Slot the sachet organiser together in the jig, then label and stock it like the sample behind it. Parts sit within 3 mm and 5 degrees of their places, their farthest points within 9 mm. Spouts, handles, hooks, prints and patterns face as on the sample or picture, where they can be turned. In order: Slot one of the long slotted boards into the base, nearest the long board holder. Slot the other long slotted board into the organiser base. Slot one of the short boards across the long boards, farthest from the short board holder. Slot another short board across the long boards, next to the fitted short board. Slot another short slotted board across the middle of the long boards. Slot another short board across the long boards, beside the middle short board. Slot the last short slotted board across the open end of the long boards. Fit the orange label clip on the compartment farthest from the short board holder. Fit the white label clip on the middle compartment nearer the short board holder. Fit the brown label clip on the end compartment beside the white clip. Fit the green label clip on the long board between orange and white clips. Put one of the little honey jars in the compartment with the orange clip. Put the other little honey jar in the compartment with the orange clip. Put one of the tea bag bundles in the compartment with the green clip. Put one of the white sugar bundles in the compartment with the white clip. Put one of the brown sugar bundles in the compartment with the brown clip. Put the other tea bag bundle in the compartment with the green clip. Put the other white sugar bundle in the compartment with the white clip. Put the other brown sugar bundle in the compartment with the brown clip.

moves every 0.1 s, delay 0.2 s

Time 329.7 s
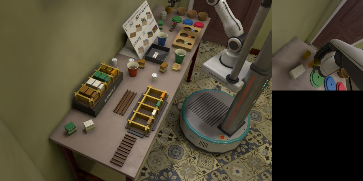C549 R580770749499600501543499590029t521541676i533592678m509591678r486558584l470557576e638696637

R498486451500486499500t501509498i499495499r499502498l500501498
R498497446499484499500l500501499
R498498445499484500500r500502499
R499499444499484500500
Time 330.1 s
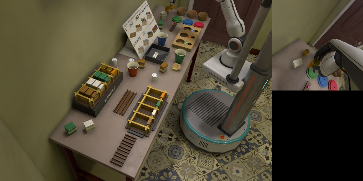C549 R580757734500600502529499596028t522541676i534591678m509591678r486559581l469559573e645682624

R498499443499484500500
R498499444499484500500
R498499444499484500500
R498499444498484500500
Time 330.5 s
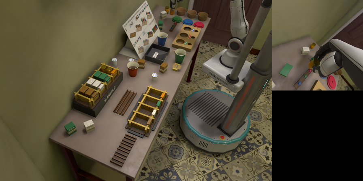C549 R578757707500600502502498600028t522541676i534591678m509591678r486560580l469559572e659669604

R498499445498484500500
R498499445499484500500
R497499445498484500500
R496499445498484500500
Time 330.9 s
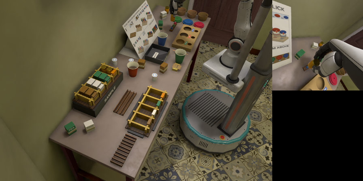C549 R577757686500600502480498598028t522541676i534591678m509591678r486560580l469559572e669665594

R494500445498484500500
R493500445498484500500
R492500445498483500500
R491500446498483500500
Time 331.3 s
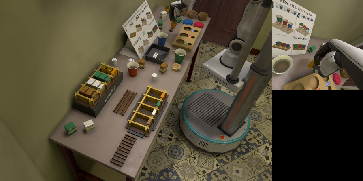C549 R575758659500600502455498589028t522541676i534591678m509591678r486560580l469559572e683664583

R490500446498483500500
R488501446498483500500
R487501446498483500500
R486501446498482500500
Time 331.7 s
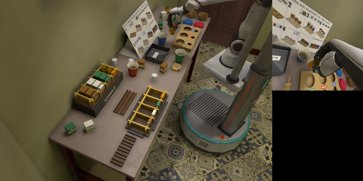C549 R572758638500600502436498577028t522541676i534591678m509591678r486560580l469559572e690664581

R486501445498482500500
R486501446498483500500
R486501446498483501500
R486501446498482501500
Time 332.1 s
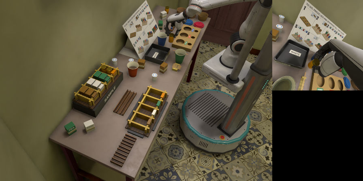C549 R565759611500600502417499555028t522541676i534591678m509591678r486560580l469559572e693665583

R486501447498483500500
R485501446498483500500
R485501446498483500500
R486501446498483500500
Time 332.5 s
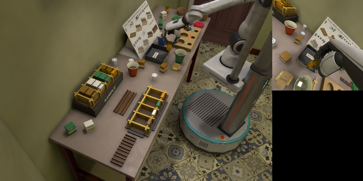C549 R560760591500600502406499535028t522541676i534591678m509591678r486560580l469559572e692664585

R486501446498483500500
R486501446498482500500
R485501447498482501500
R485501446498483501500
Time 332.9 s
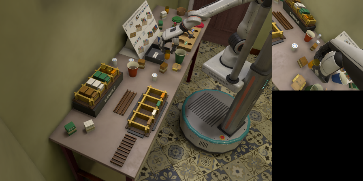C549 R555761567501600502401500510028t522541676i534591678m509591678r486560580l469559572e684664585

R485501446498483500500
R485501445498483500500
R485501445498483500500
R486501446498483500500
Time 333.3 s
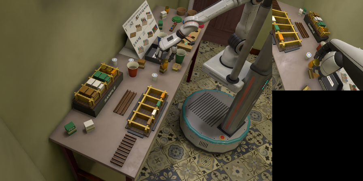C549 R549762544500600502401501484028t522541676i534591678m509591678r486560580l469559572e673664582

R485501446497483500500
R485501445497483501500
R485501446498483501500
R487501449498484500500
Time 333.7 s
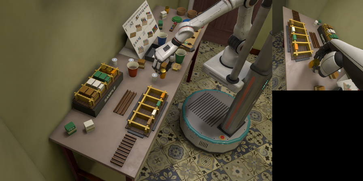C549 R542764517501600502410501456028t522541676i534591678m509591678r486560580l469559572e657668574

R487501453498485500500t502509498i499494498
R490501463498488501500
R493500475498492501500
R496499488
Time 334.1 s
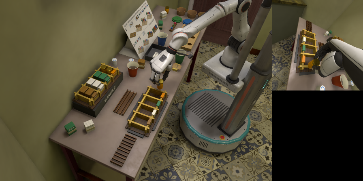C549 R537764498501600502421502438028t522541676i534591678m509591678r486560580l469559572e648672568

R498499496498499500500
hold
hold
R499507502500501501500
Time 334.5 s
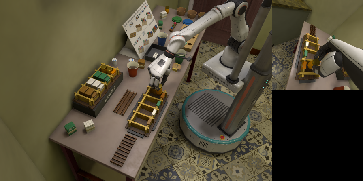C549 R535765491500600501426501432028t522541676i534591678m509590678r486560580l469559572e644674565

R498516502501501502500
R499522501501500501500
R500523501
R501524501
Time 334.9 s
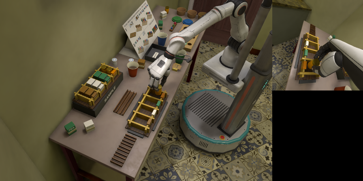C549 R535768491499600501426500433028t522541676i534591678m509590678r486560580l469559572e643675564

R501520501
R501514501
R501509501
hold
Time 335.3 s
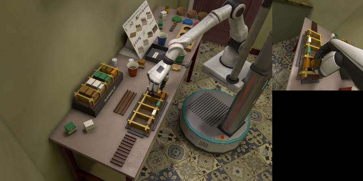C549 R534778491499600502426500433028t522541676i534591678m509590678r486560580l469559572e641676563

hold
hold
hold
Rt500507499i499496499
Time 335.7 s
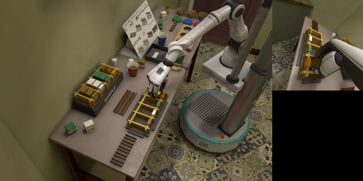C549 R534781491499600502426500433028t522541676i534591678m509590678r486560580l469559572e640677563

Rt500502500i500499500m500499500
Rt500499500i500501500m500501500
Ri500501500m500502500
Rt500498500i500502500m500502500
Rt500498500i500503500m500503500
